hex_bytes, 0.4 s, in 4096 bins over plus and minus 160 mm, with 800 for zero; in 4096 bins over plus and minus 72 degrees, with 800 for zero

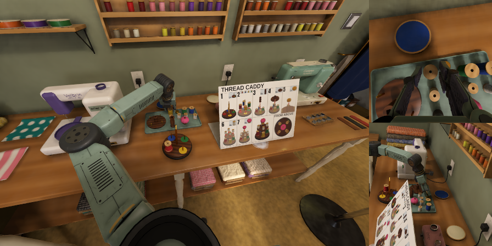R -91 484 648, 0 89 45, 100 -1 2, 40. Base. Camera 537, 0 68 73, 100 0 0

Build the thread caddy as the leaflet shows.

7D6801856800800800FF7800800800
